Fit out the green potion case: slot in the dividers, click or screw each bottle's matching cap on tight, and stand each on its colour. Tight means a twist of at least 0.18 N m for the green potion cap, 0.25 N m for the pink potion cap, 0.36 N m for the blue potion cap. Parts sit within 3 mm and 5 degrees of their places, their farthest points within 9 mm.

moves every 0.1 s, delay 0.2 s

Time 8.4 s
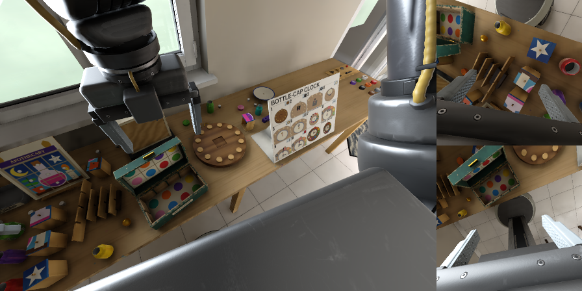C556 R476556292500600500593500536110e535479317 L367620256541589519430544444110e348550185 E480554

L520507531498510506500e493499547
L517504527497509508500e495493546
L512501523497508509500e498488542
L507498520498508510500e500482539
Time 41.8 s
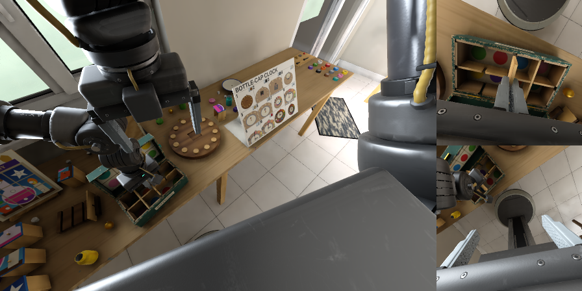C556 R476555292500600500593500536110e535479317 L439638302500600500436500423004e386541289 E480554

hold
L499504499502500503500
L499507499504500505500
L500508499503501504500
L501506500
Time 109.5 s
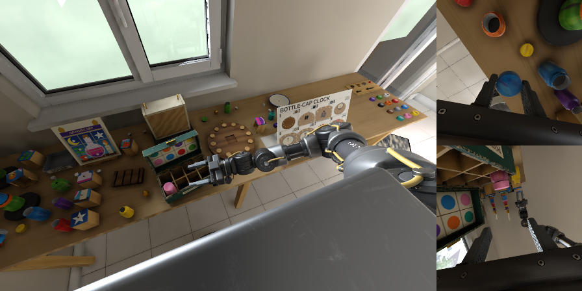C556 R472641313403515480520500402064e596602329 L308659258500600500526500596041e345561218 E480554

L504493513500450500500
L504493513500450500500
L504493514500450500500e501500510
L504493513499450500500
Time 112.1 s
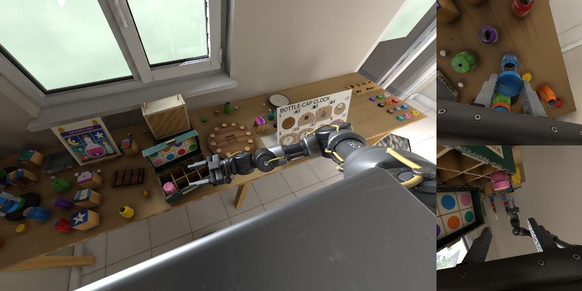C556 R472641313403515480520500402064e596602329 L313648282500600500469500405041e349559237 E480554

L499526499505500511500
L502526498504500511500
L504520498503500508500
L505513499502500505500
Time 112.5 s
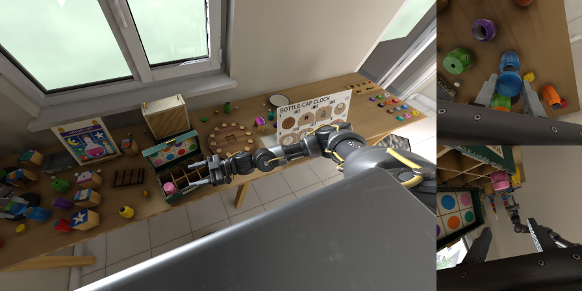C556 R472641313403515480520500402064e596602329 L313658282486599504469499405041e348564229 E480554

L503508500
L501505500
L500504500
L499503500
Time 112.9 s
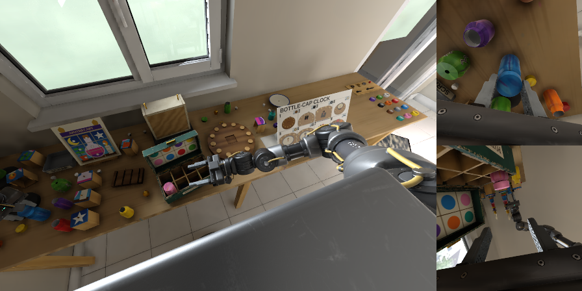C556 R472641313403515480520500402064e596602329 L314662281481598506469500405041e347566227 E480554

L497501501500500499500
L497500501499500497500
L497500501498500495500
L498501501497500492500
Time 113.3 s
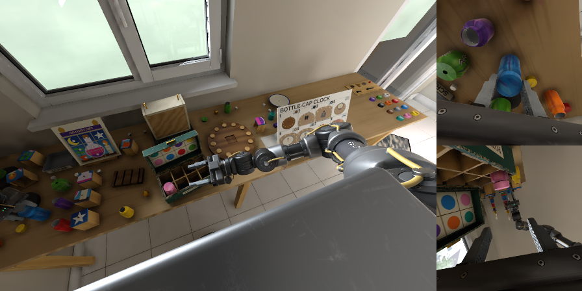C556 R472641313403515480520500402064e596602329 L314663282482598506469500405041e348566228 E480554

L499502500497500490500
L500503500496500490500
L501502500496500491500
L502501500498500494500
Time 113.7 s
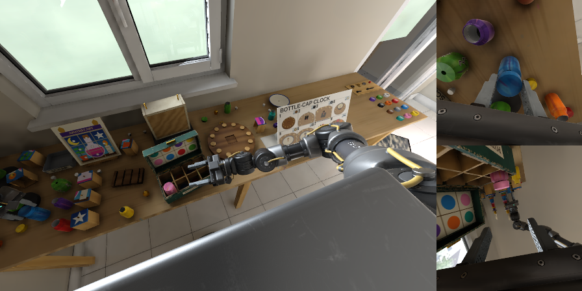C556 R472641313403515480520500402064e596602329 L313663282494600502469500405041e349567235 E480554

L502501500
hold
hold
hold
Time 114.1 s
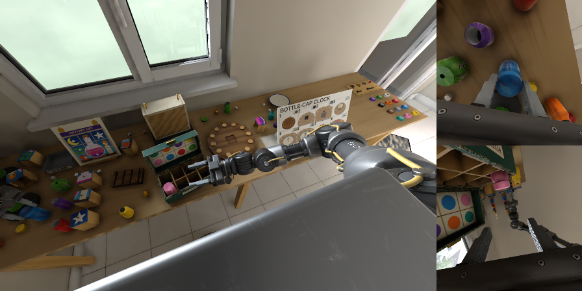C556 R472641313403515480520500402064e596602329 L314664282501600500469500405041e352569242 E480554

hold
L500503500
L501506499
L501508499
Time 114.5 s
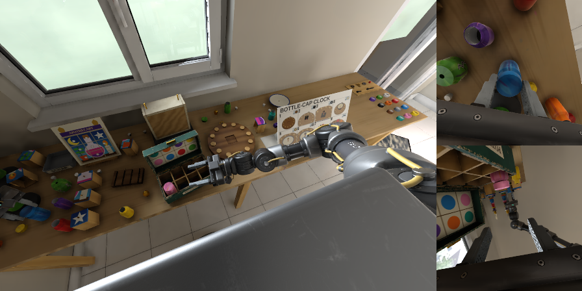C556 R472641313403515480520500402064e596602329 L314664282501600500469500405041e352569242 E480554

L500509499500501500500
L500510499499509499500
L500510499499519499500
L500510499500534499500
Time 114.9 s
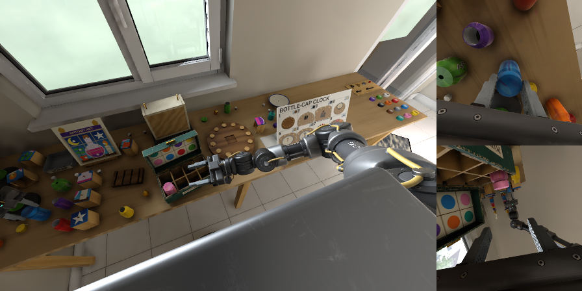C556 R471641313403515480520500402064e595602330 L313665282500600500468500405041e352570244 E480554

L500510499500545500500e498495499
L500510499499552500500e499494502
L500510499499554499500e501495503
L500510499499553500500
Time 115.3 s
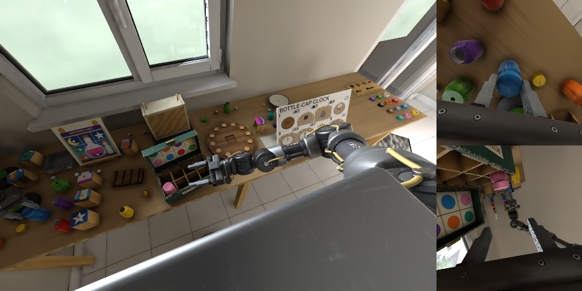C556 R471641313403515480520500402064e595602330 L313665282500600500427500432041e352569245 E480554

L500510499500553500500
L500510499500553499500
L500510499499553500500
L500510499499553500500e501502503
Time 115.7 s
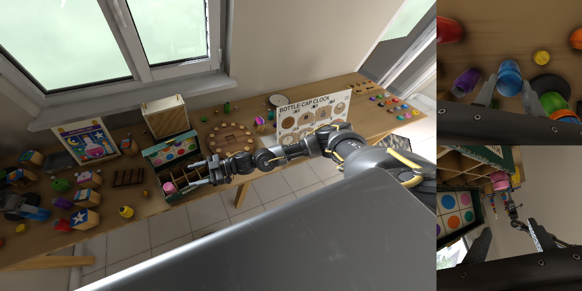C556 R471641313403515480520500402064e595602330 L313665282500600500400500498041e351565244 E480554

L500510499499553500500e501505501
L500510499500553500500e500505499
L500510499500554500500e500505499
L500510499500554500500e500505500
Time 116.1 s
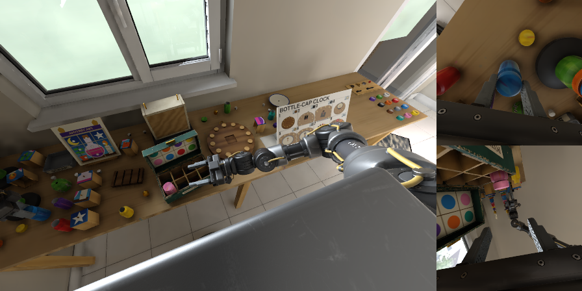C556 R471641313403515480520500402064e595602329 L313665282499600500424500564041e351563245 E480554

L500510499500551500500e500505499
L500510499500542500500e500505499
L500509499500530500500e499503499
L500502499500517500500
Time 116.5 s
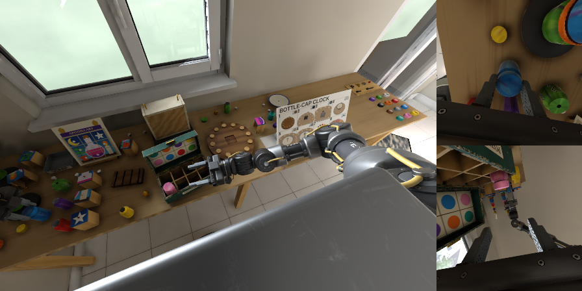C556 R471642313403515480520500402064e595602329 L313666282499600500484500599041e351564244 E480554

L500494499
L499486499
L500481500
L502486500
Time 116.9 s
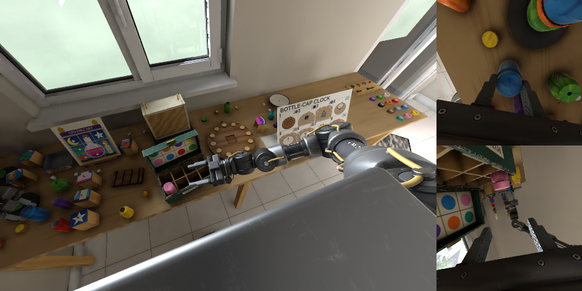C556 R472641313403516480520500402064e596602329 L314663281499600500504500600041e351560242 E480554

hold
hold
hold
L499500500
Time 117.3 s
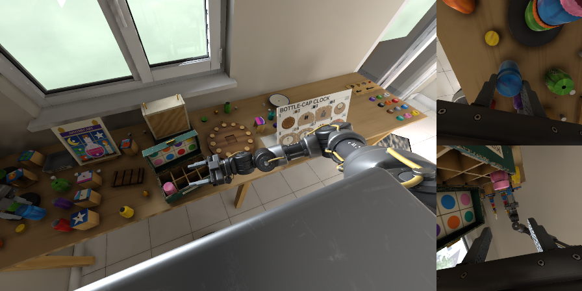C556 R471641313403515480520500402064e595602329 L313659282499600500504500600041e350558241 E480554

R500500499500500500503
R497497498 L500494500
R491492496500500500507 L501486500
R483488494500500501500 L504476501
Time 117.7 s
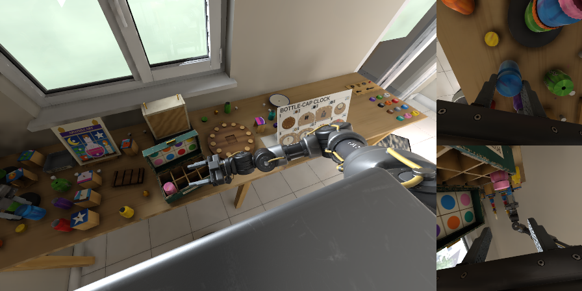C556 R471641313403515480520500402067e596602329 L313659282499600500504500600041e350558241 E480554

R478487491500500501503 L511468501500499500500
R475486490 L524467503499497499500
R474486491 L539469505499495499500
R474487491 L551475508500493499500
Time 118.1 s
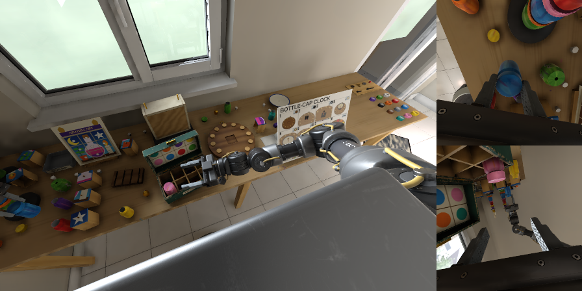C556 R465637310403515480520500402074e592603330 L316649282499600500503500600041e349553238 E480554

R474487491 L558479509500492500500e497488488
R477488492 L561483508500492499500e500488497
R482489493 L563486508499493499500e501491504
R489493496 L562488508499493499500e502495509
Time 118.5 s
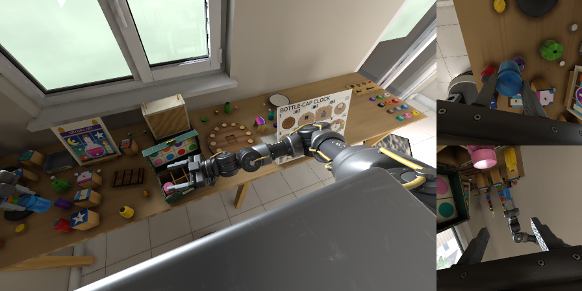C556 R454631306403515480520500402074e582605332 L336639286499600500494500600041e347546231 E480554

L563489509500492499500e505496516
L563488510500492499500e507491522
L564488509499492499500e510487529
L563488508499493499500e513486533
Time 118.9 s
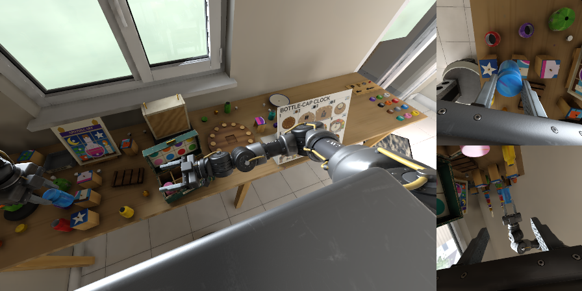C556 R450629304403515480520500402074e577605333 L361634290499600500483500599041e348543234 E480554

L563489508499493499500e516488536
L562489509500494499500e521483540
L563489509500496499500e525481543
L563488508500498500500e528483544
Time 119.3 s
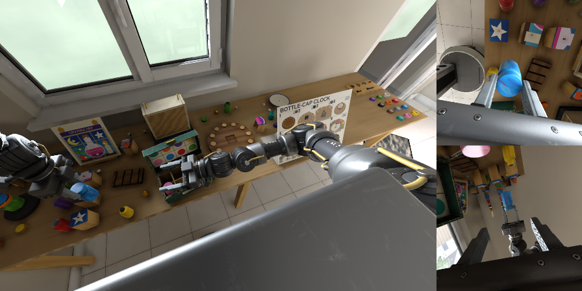C556 R450629304403515480520500402074e577605333 L389629294500600500473500596041e355536251 E480554

L563488508e534488546
L563488508e537490545
L561488508e540489542
L557489507e539489537
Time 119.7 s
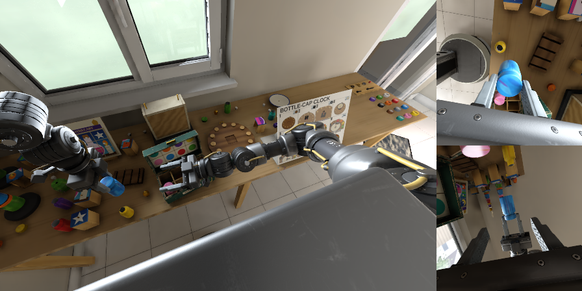C556 R450629304403515480520500402074e577605333 L414624298499600500471500596041e367530270 E480554

L550490507
L539493505
L527495503500500499500
L515497502
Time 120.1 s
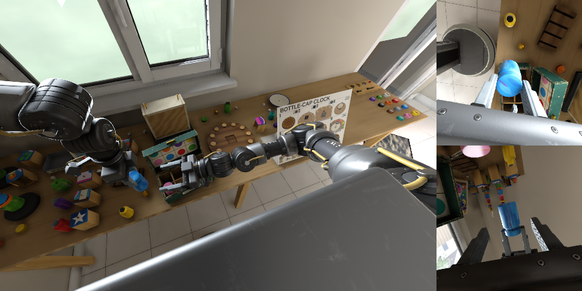C556 R450629304403514480520500402074e577605333 L433620301499600500471500596041e379527281 E480554

R499500499
hold
hold
hold
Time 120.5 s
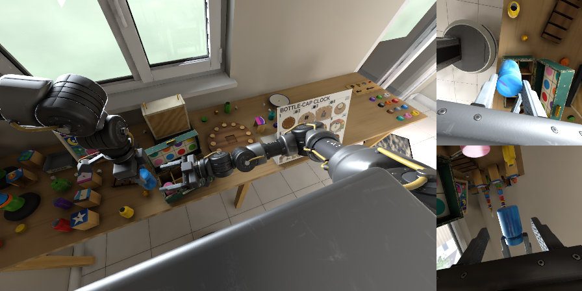C556 R450629304403515480520500402074e577605333 L439619302500600500471500596041e385526285 E480554

R494501499
R486502497
R476503495
R471504494499501500500e471507499
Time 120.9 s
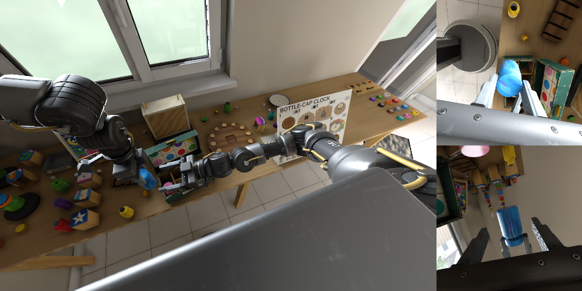C556 R447629304403514480520500402074e574606333 L438619302500600500471500596041e385526285 E480554

R472503495
R476503496
R482502497
R487502497
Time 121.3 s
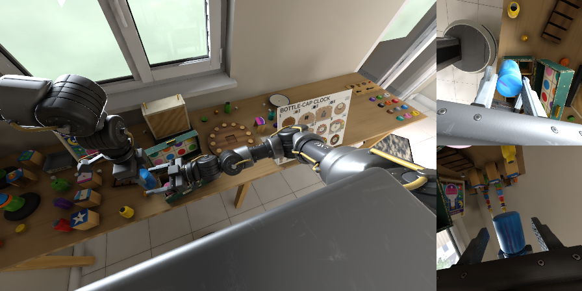C556 R438630302403514480520499402074e566608333 L439619302500600500471500596041e385526285 E480554

R493501498
R497500499
hold
R500500500500500500460
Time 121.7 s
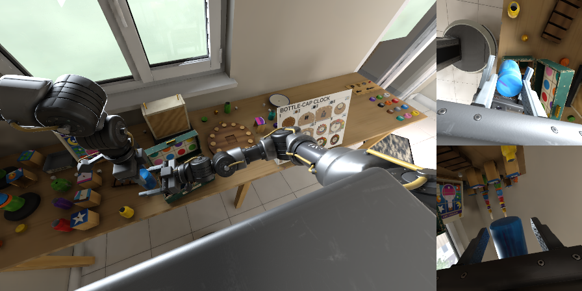C556 R433631301403514481520499402074e560610332 L438619302500600500471500596041e385526285 E480554

R500500500500500500460
R500500500500500500460
R500500500500500500460
R500500500500500500490
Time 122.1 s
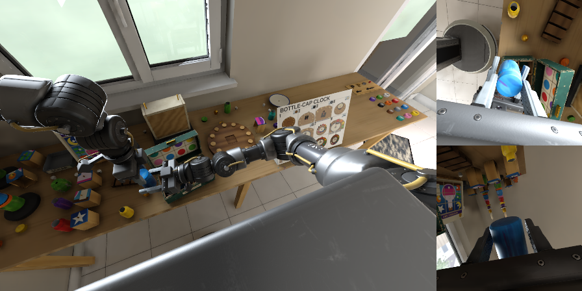C556 R433631301403514481519499402048e560610332 L438619302500600500471500596041e385526285 E480554

R501500500500500500490
R501500500500500500490
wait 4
L500500500500509500500
L500500500500521500500
L500500500501536500500
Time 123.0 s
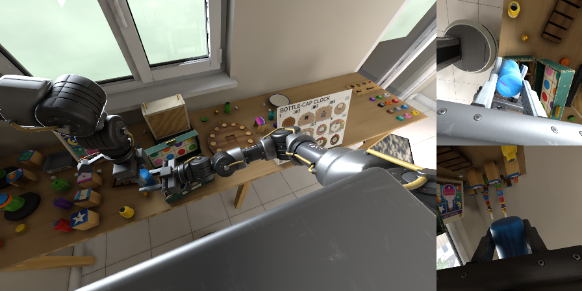C556 R433631301403514481519499402045e560610332 L439619302500600500471501596041e385526285 E480554

L500500500501547500500e503496500
L500500500501553500500
L500500500501555500500
L500500500501555500500
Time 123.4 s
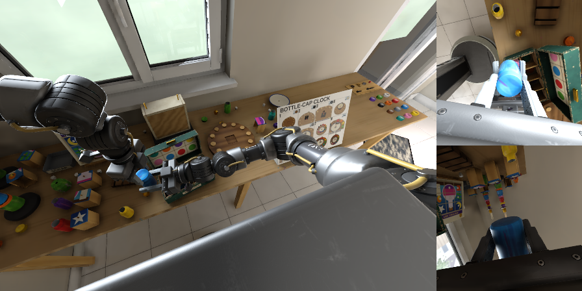C556 R433631301403515481519499402045e560610332 L439619302500600500515500599041e385526285 E480554

L500500501500555500500e502496500
L500500501500555500500
L500500500501555500500
L500500500501555500500
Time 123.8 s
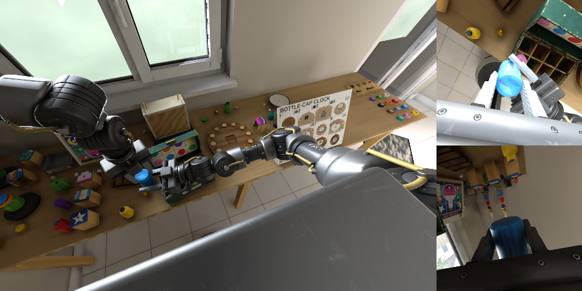C556 R433631301403515481519499402045e560610332 L439619302501600500579499561041e386525285 E480554

R500499499 L500500500501554500500e502496500
L500500500501554500500
L500500500501555500500
L501500500501555500500
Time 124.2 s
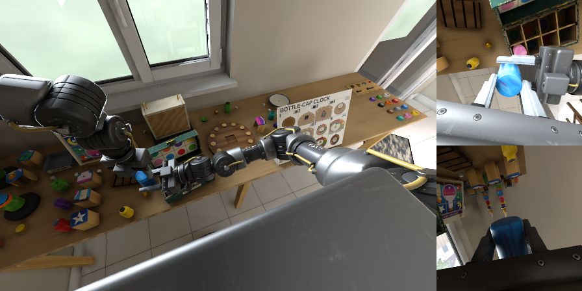C556 R433631301403515481519499402045e560610332 L439620302501600500599499490041e386524285 E480554

L500500500501555500500e503498500
L500500500501556500500
L500500500500555500500
L500500500500555500500e502497500
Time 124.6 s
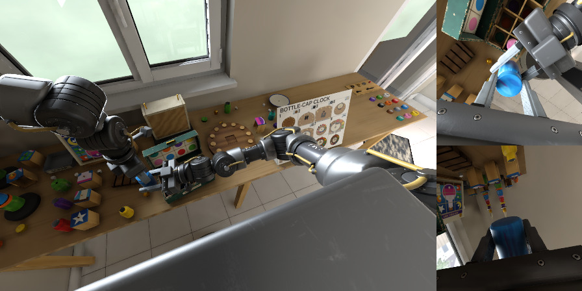C556 R433631301403514481519499402045e560610331 L439620302501600500557499418041e386523285 E480554

L500501500501553500500
L500500500501545500500
L500500500501533500500
R500500499500497501500 L501500500501519500500
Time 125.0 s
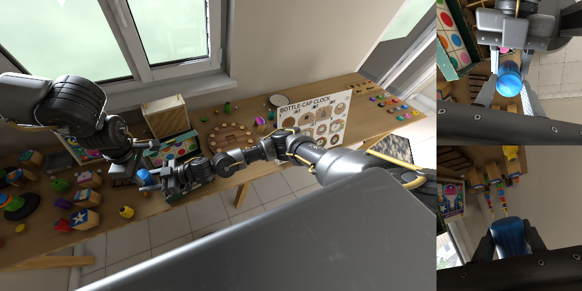C556 R433631301403515483517499402045e560610331 L439620302501600500496500400041e387522285 E480554

L502500501501508499500
hold
hold
R499499498500497500522
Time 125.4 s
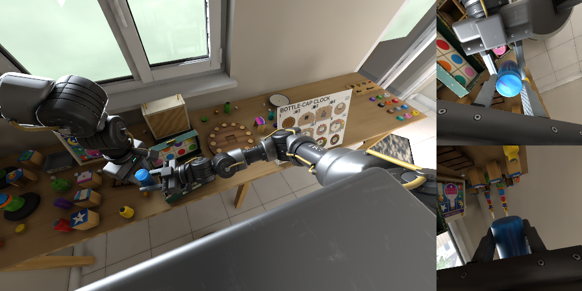C556 R433631301402514483517500402044e561611331 L438620302500600499468499405041e387522285 E480554

hold
hold
hold
hold
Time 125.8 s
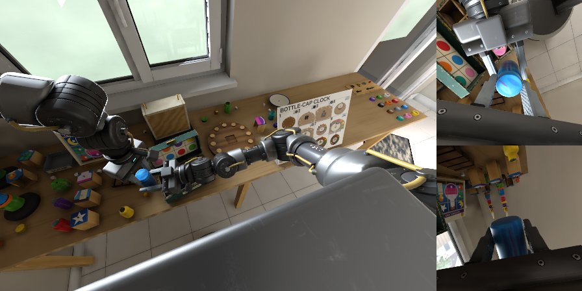C556 R433631301403514482518500402062e560610331 L439620302501600500466500406041e387522285 E480554

hold
R501500500
R508499501
R518497503
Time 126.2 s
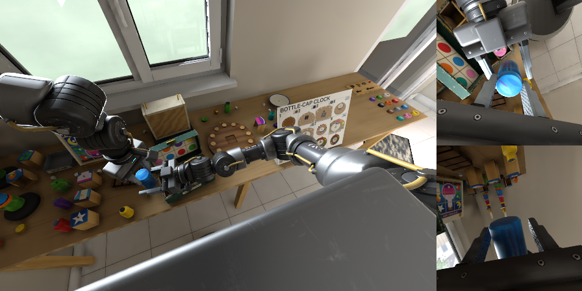C556 R433631301403514481520500402066e560610332 L439620302501600500466501406041e387522285 E480554

R531496506
R542494508500500499500
R551495510503500495500
R556497512507499489500 L502500500
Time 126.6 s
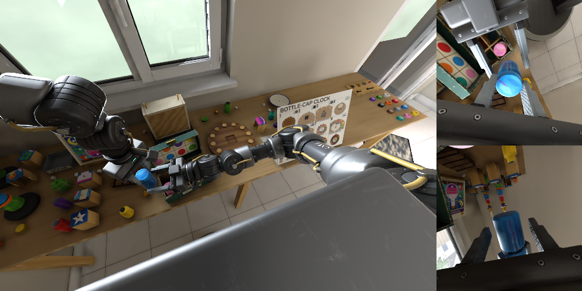C556 R442630303403514481520500402066e567608332 L439620302501600500466501406041e387522285 E480554

R558501514513496479500e541446522 L505504503500498500500
R559505516517494470500e530430529 L510510506500495500500
R561507518519493466500e515422529 L517516512500491500500
R564507519519491464500 L524521516500489500500
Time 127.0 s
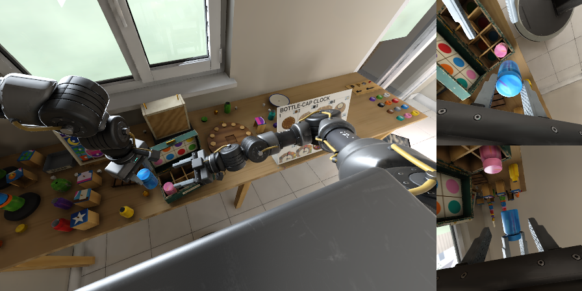C556 R464629308409536481523508403066e585595338 L440621303501600500468500405041e387523286 E480554

R566506520518489463500 L530526520500486501500
R568505522518488462500 L533529521500484501500e537524523
R568504521516487462500 L530528519501485500500e532522518
R566502521514486463500 L524525516501488500500
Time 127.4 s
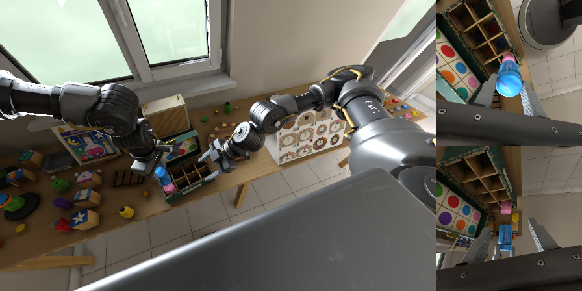C556 R490632316438578487542518411066e589566347 L450630310500600499484499401041e397530294 E480554

R559501519511487466500 L516520511501491500500
R550500516508489471500e467464504 L509514506500494500500
R537499512505492478500 L504507503
R525498508504494485500 L502502501
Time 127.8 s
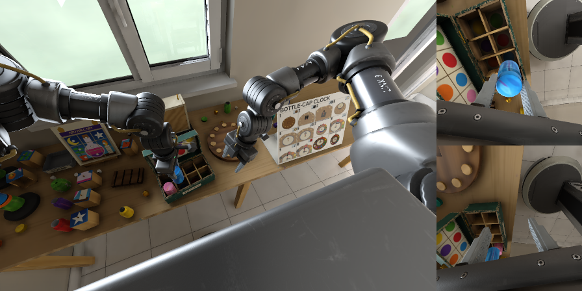C556 R514633324481598496563509423066e579543351 L459639316500600500500500400041e408538300 E480554

R513499504502497492500
hold
hold
hold
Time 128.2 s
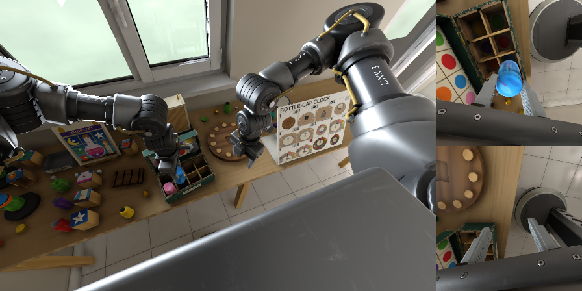C556 R523633327499600500569500427066e572537352 L460641316500600500501500400041e410540301 E480554

L500509500
L500519499501499499500
L500526499
L500529500
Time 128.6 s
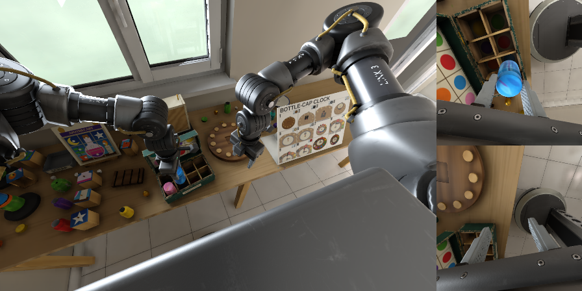C556 R523633327499600500569500427066e572536352 L460644316501600500502500400041e410543301 E480554

L500531500
L501531500
R500500500 L500528499
L500523500
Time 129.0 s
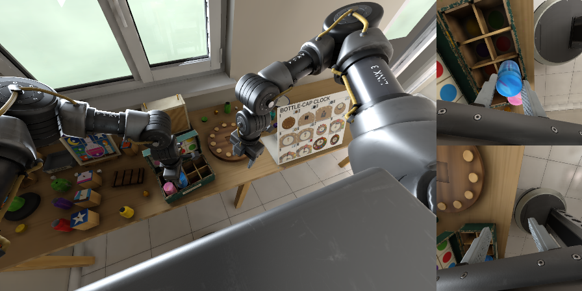C556 R523633327499600500569500427066e572536352 L460655316501600500502500400041e410550301 E480554

L500517500
L500511500
L500505500
hold
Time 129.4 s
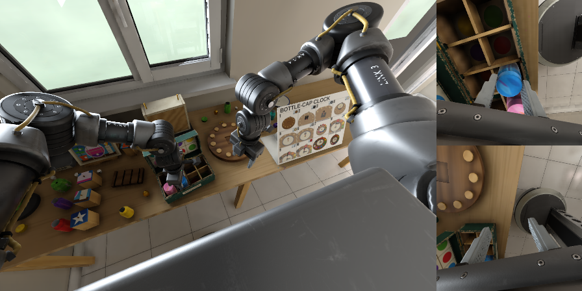C556 R523633327499600500569500427066e572536352 L460664316501600500502500400041e412558301 E480554

hold
L500501499500500500510
L500501499500500500507
hold
L500500500
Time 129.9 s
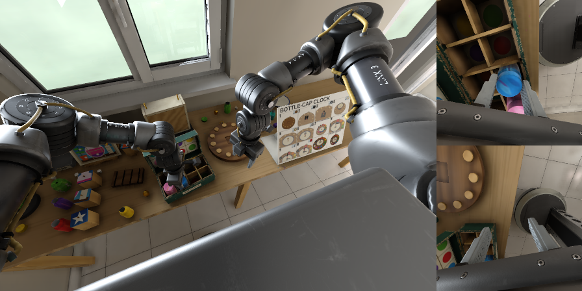C556 R523633327499600500569500427066e572537352 L460664316501600500502500400049e412559301 E480554

R500494500 L500494500
R500484500 L500485500
R500477500 L500471500
R500475499 L500457500500501500500
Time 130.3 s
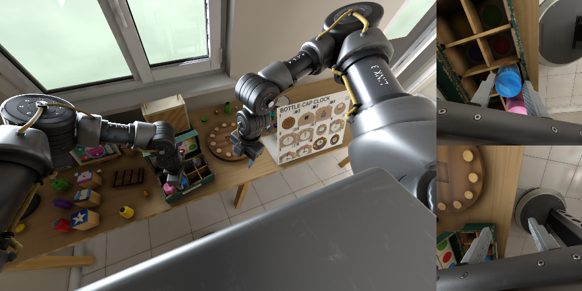C556 R523631327499600500569500427066e572534351 L460663316501600500502500400048e411557301 E480554

R500482499 L500445500
R500491500 L500437500500501500500
R501498500 L499437499500502501500e494448493
L499443499e498453492
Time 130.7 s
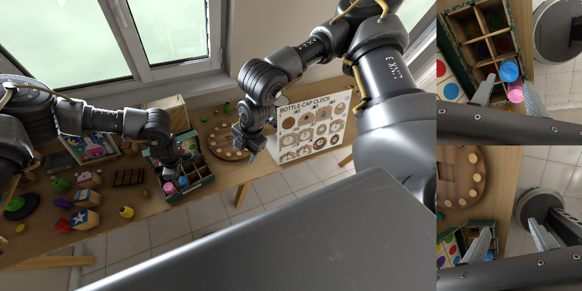C556 R523623327499600500569501428066e574529350 L460648317501600501501501400048e409547301 E480554

L500454500e498462492
L500467500499501500500
L500481499
L500492500
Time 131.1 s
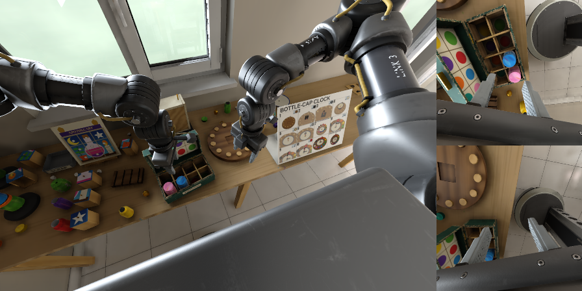C556 R523623327499600500569500427066e574528350 L460623316500600501500501400048e408526297 E480554

hold
hold
hold
B501500501
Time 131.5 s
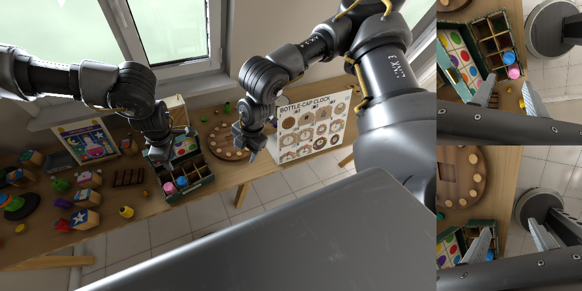C556 R523623327499600500569500427066e574528350 L460620316500600500499500400048e408524297 E480554

B509500508
B524500520
B539501533
R495502506 L495503505 B548502542
